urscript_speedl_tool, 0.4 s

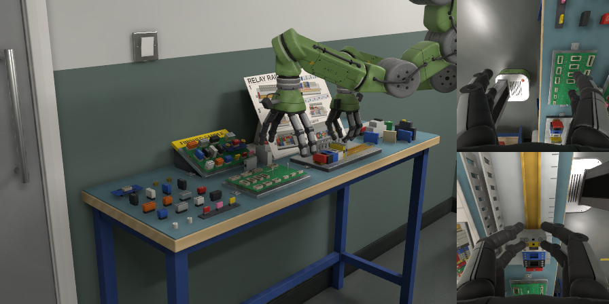R 381 463 1685, 0 100 0, 68 0 -73, 27, tips 18 -21 147, 18 21 147, -18 21 146, -18 -21 146. L 150 382 1311, 0 100 0, -65 0 76, 126, tips 18 74 147, 18 -74 147, -18 -74 147, -18 74 147. Base. Camera 545, 0 29 96, 100 1 0

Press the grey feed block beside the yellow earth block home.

speedl(in_tool([0.000, 0.000, 0.033, 0.00, 0.00, 0.00]), a=5) # right
rq_move(199) # right
set_thumb([0.000, 0.000, 0.000]) # right
set_index([0.000, 0.000, 0.000]) # right
set_middle([0.000, 0.000, 0.000]) # right
set_ring([0.000, 0.000, 0.000]) # right
speedl(in_tool([0.000, 0.000, 0.000, 0.00, 0.00, 0.00]), a=5) # left
rq_move(0) # left
set_thumb([0.000, 0.000, 0.000]) # left
set_index([0.000, 0.000, 0.000]) # left
set_middle([0.000, 0.000, 0.000]) # left
set_ring([0.000, 0.000, 0.000]) # left
set_base([0.000, 0.000, 0.000])
